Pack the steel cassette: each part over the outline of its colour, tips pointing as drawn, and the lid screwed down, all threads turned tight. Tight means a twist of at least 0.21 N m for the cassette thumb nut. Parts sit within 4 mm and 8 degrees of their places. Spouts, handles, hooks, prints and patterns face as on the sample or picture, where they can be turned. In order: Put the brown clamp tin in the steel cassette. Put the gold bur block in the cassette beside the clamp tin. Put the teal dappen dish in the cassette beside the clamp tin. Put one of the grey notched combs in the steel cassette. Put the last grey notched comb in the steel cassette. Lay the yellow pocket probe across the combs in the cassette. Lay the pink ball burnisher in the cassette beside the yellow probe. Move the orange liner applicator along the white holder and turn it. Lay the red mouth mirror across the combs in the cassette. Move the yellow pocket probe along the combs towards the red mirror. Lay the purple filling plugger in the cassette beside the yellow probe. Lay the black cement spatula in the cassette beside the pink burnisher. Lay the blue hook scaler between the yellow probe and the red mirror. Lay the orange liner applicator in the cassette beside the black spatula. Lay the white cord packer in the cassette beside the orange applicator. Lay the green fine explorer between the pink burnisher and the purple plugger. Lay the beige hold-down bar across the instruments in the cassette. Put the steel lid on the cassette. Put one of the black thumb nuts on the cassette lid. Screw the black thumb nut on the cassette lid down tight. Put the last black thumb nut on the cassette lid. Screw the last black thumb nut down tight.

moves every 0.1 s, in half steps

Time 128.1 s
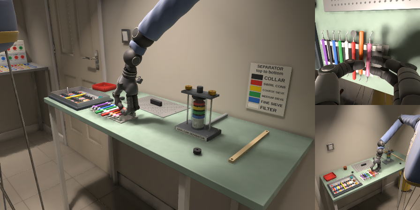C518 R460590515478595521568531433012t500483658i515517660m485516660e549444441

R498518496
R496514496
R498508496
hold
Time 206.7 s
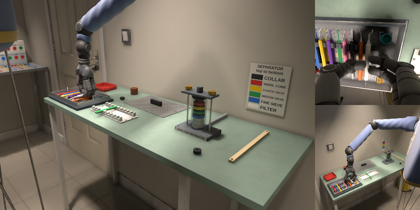C518 R401588575494600507571509430005t500485658i515512660m485512660e488449520

R498516500504502498500
R498514498502500498500
R498514498
R498512496
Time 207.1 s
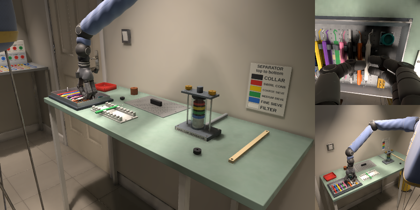C518 R401592575495600508571509430005t500485658i515512659m485512660e486451521

R498506496
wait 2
Rt500503499
R498492498t500501500i500499500m500499500
R498484498t500499500i500501500m500501500
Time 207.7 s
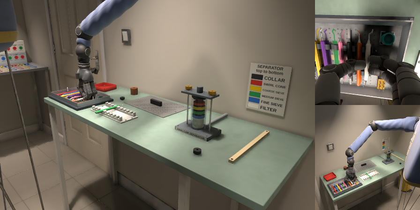C518 R401592575495600508571509430005t500485658i515512660m485512660e486452521

R500474498t500498500i500502500m500502500
R502462496t500497500i500503500m500503500
R507452489t500498500m500503500
R527456469502500504500i500502500
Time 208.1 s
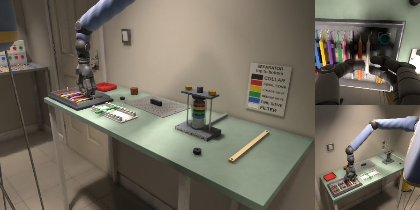C518 R402585574495600508571509430010t500482658i515515660m485515660e489447520

R552466444505500508500
R572478424507500509500e604484423
R578486417507500509500
R578492417507500511500
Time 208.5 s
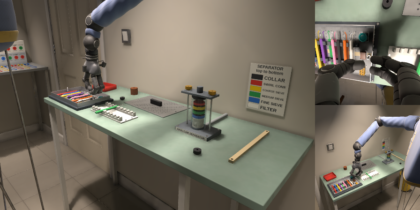C518 R416580560490599513570517431011t500482658i515516660m485516660e510443504

R578500417507500511500
R578506417507500509500
R576514420507500509500
R569518428507500509500e575504387
